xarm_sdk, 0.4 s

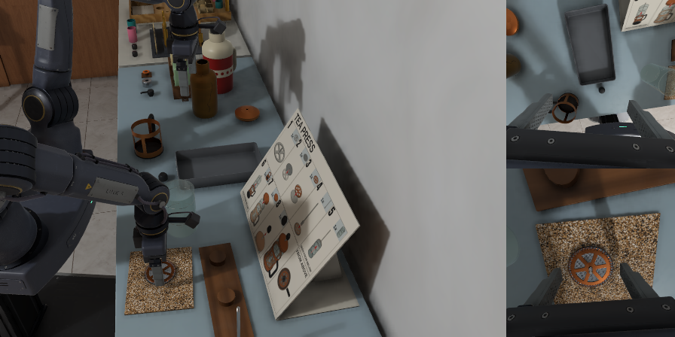R 410 -162 35, 0 0 -100, 18 -98 0, 85. L 433 231 302, 0 0 -100, 0 -100 0, 110. Base. Camera 657 -877 912, -4 78 -63, 100 6 1
right.set_servo_cartesian([410.3, -161.7, 34.7, -179.8, 0.1, 10.4])
right.set_gripper_position(656)
left.set_servo_cartesian([433.5, 231.2, 301.7, -180.0, 0.1, 0.0])
left.set_gripper_position(850)
base.move(0.0, 0.0, 0.0)

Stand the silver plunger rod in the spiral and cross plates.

right.set_servo_cartesian([438.0, -189.5, 112.6, -179.9, -0.2, 24.3])
right.set_gripper_position(633)
left.set_servo_cartesian([432.9, 231.2, 302.0, -180.0, 0.0, 0.0])
